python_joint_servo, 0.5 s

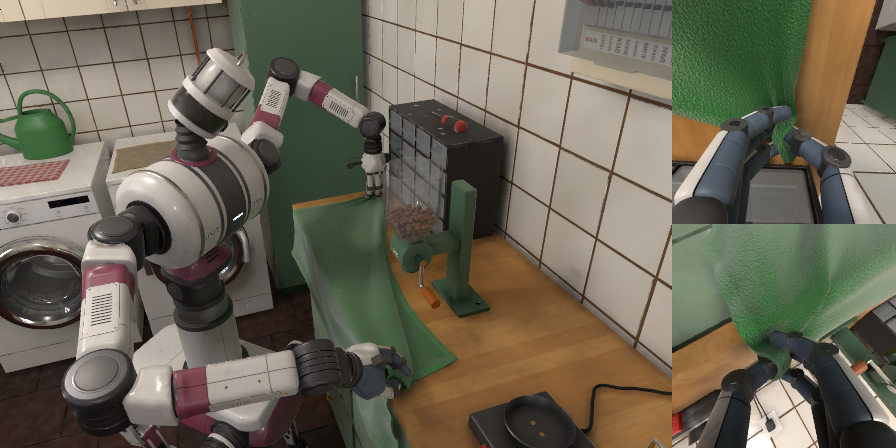R joints 88 50 98 93 -69 -44 -93, 658 -125 914, 28 73 -63, -61 64 47, 0, tips 0 -5 145, 23 -6 143, 0 13 149, -23 -5 143. L joints 49 125 117 116 -71 -62 -54, 283 600 906, -1 0 -100, -69 72 0, 1, tips 0 5 143, 23 -1 144, 0 -14 148, -23 -3 145. Torso joints 153. Camera 920 -774 1640, -43 76 -49, 88 47 -6
right.servo_j([1.530, 0.879, 1.717, 1.629, -1.206, -0.764, -1.625])
right.gripper.move(0.000)
right.move_thumb(0.000, -0.005, 0.145)
right.move_index(0.023, -0.006, 0.143)
right.move_middle(0.000, 0.013, 0.149)
right.move_ring(-0.023, -0.005, 0.143)
left.servo_j([0.860, 2.190, 2.035, 2.022, -1.240, -1.077, -0.940])
left.gripper.move(0.001)
left.move_thumb(0.000, 0.005, 0.143)
left.move_index(0.023, -0.001, 0.144)
left.move_middle(0.000, -0.014, 0.148)
left.move_ring(-0.023, -0.003, 0.145)
torso.move(0.153)

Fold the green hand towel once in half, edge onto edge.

right.servo_j([1.537, 0.836, 1.729, 1.586, -1.246, -0.783, -1.591])
right.move_thumb(0.000, 0.010, 0.138)
right.move_middle(0.000, -0.002, 0.143)
right.move_ring(-0.023, -0.005, 0.144)
left.servo_j([0.859, 2.189, 2.036, 2.020, -1.241, -1.077, -0.939])
left.move_thumb(0.000, -0.003, 0.139)
left.move_middle(0.000, -0.002, 0.143)
left.move_ring(-0.023, -0.001, 0.144)
